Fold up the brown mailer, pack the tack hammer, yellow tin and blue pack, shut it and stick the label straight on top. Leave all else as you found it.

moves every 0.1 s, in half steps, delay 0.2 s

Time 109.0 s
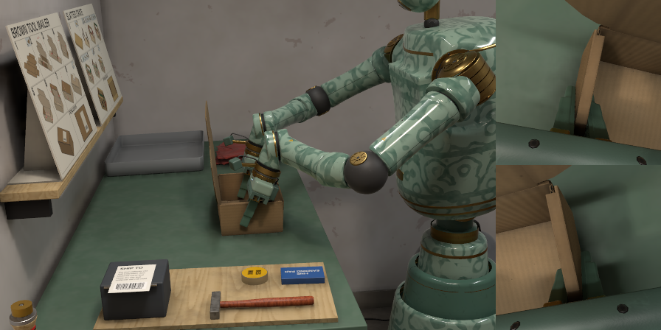C516 R486658712464593498494500600009e549602771 L490656646458591495493503600019e557607591

L500508488484498501500
L499510487484498501500
L499516487487498501500
L499520487488498500497
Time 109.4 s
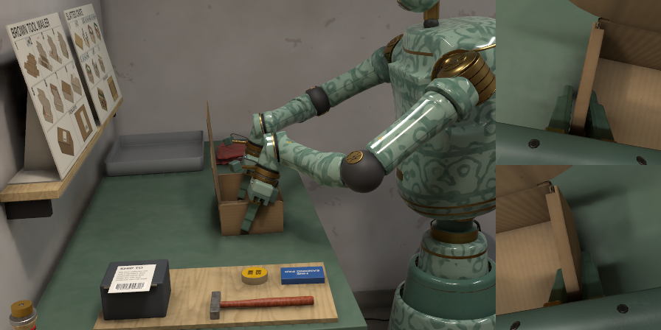C516 R486658712464593498494500600009e549602771 L490657646459590486494513599017e556607595

L499526487
L500530486
L499530484486496500500
L500528481483496499510
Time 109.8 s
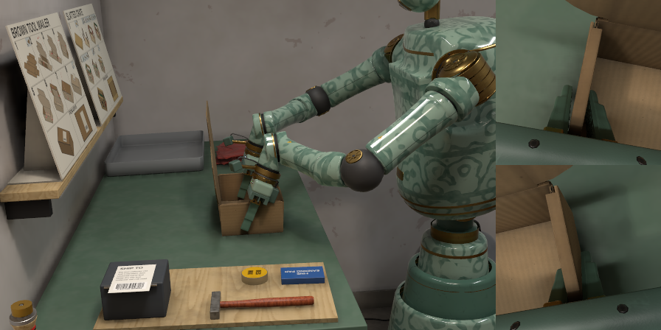C516 R486658712464593498494500600009e549602770 L490657646459590485494514599018e556607595

L500528481485496498503
hold
L497524488492498503500
L497526488
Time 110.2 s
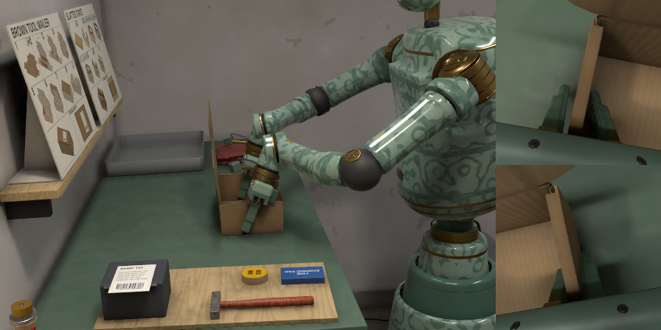C516 R487658712464593498494500600009e549602770 L490658645460590481494518598022e555607597

L498528489
L498530489
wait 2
L499524494502496503500
R497498499 L497516499509496504500
R494498499 L497510502515498505500
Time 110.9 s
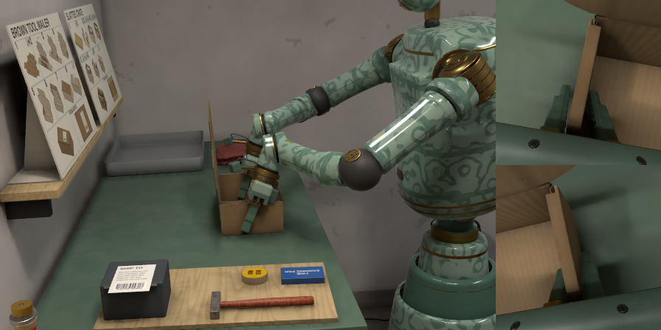C516 R487658712464593498494500600009e549602770 L490658645460590483494516598021e555607597

L496504505518498506495
R496498498 L496500505518498506500
L497498507515500505500
L499498506509502504500
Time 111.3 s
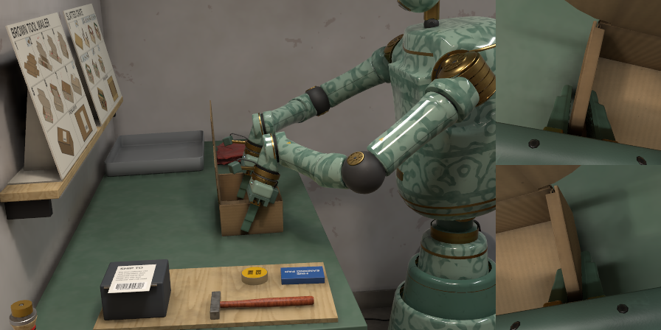C516 R486658712464593498493500600009e548602770 L490658646460591491492506600017e556607594

hold
hold
L500498500499500503483
hold
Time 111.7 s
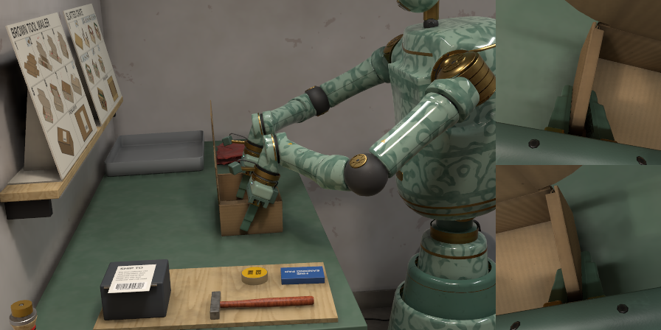C516 R486658712464593498493500600009e548602770 L489657647458591497493500600017e558608592

L502500503500500500500
hold
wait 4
B501502500
B505506500
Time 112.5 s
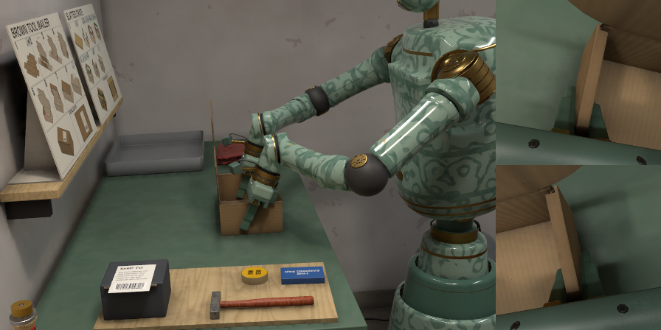C516 R486658712464593498493499600009e548602770 L489657647458591497493500600009e558608592

B510512500
B515518500
B518523500
B520525500
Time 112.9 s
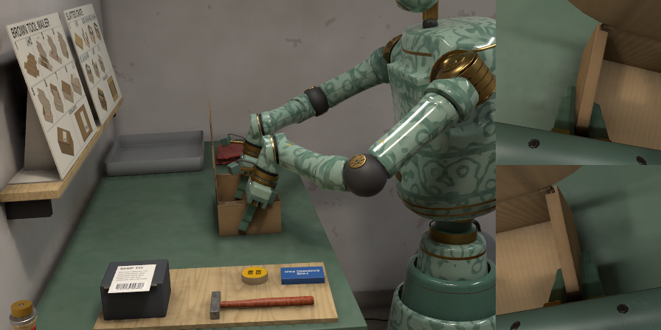C516 R483658708464593498493499600009e545602765 L486657643458591497493500600009e554608587

B520525500
B518523501
B515519501
B511514500
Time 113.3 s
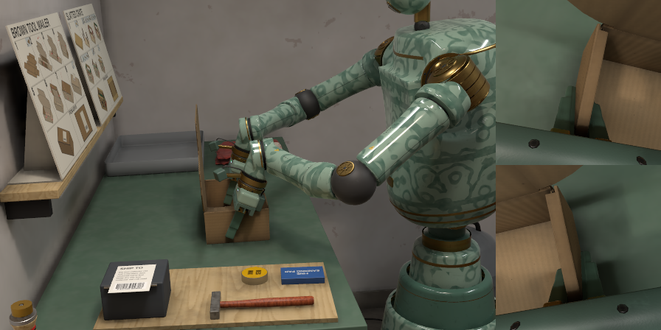C516 R475658697464593498493499600009e537601754 L478657632458591497493500600009e546608576

B505507500
hold
hold
hold
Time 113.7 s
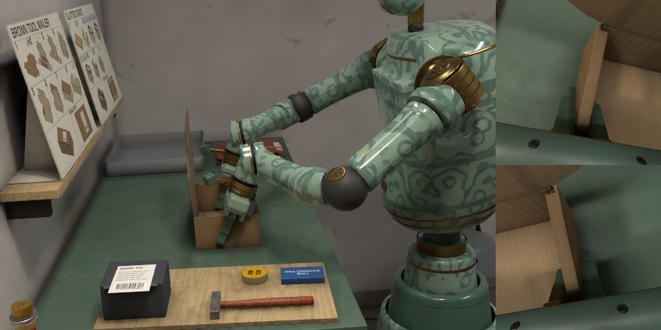C516 R471658691464593498493499600009e534602750 L475657626458591497492500600009e544608571

hold
R501500497 L500500500
R502500499 L500500500
R501502502 L501500497
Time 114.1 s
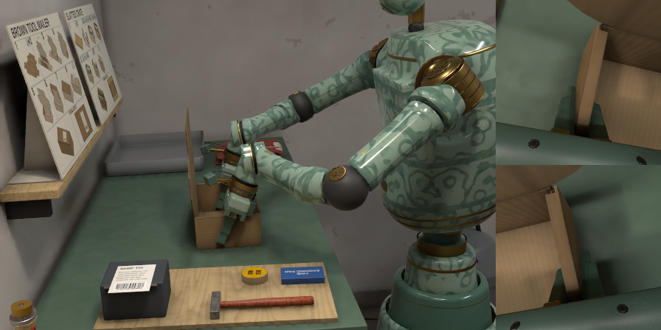C516 R472658692464593498493500600009e534602750 L475657626458591497492500600009e544608571

R502502503500500500515 L501500497500500500515
hold
hold
R499504503
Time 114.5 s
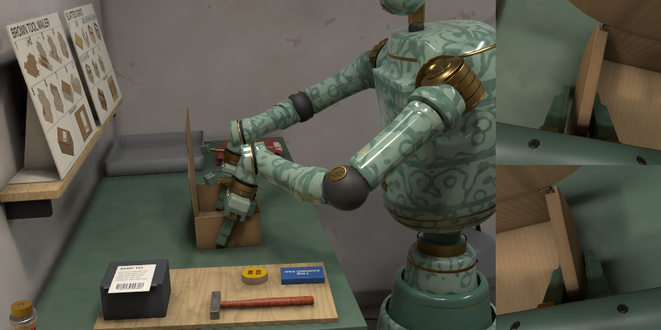C516 R472658692465593498493500600024e534601750 L475657626458591497493500600024e544608571

R501496502498500501503 L501494497501500502503
R504458502 L504458500
R508414502501500502503 L510418501500500500503
R512390504503496501500 L512398500
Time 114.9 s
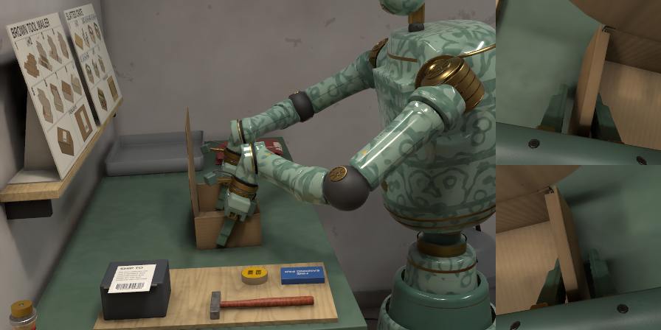C516 R472655692465593497493500600027e534600751 L475654626458591497493500600027e544607570

R511394507503492498500 L514402492
R505422516504482495500 L519432462500500493500
R498450527507472493500 L527466426500502488505
R496464531512466493500 L532488407500502486500
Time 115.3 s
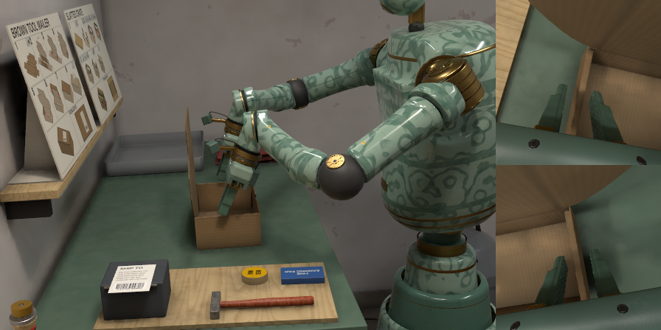C516 R474634694466594497486499599030e532590756 L479635622460591497493500600030e541599565

R497468530512464493504 L533496402500502486500
R497470530511464491500 L533498402500504486500
R496472531509464492500 L533500402500504486505
R495472529509464492500 L532500400500502486500
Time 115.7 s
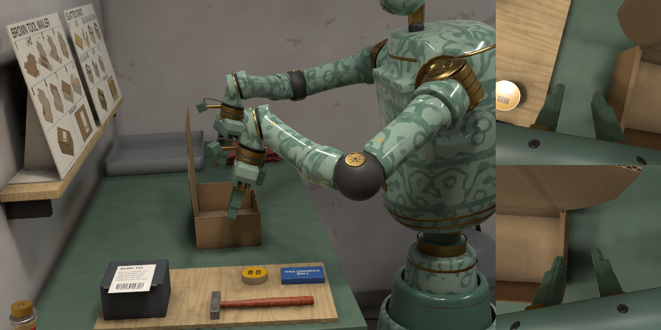C516 R473627700472596496460493591034e532585759 L485633602469595498495500600035e550595550

R494472528509464492500 L531498403500502486500
R492470524508466495500 L532498404499502484500
R489470521506464494500 L533498402499502484505
R488470519503464493500 L531500403500502486500
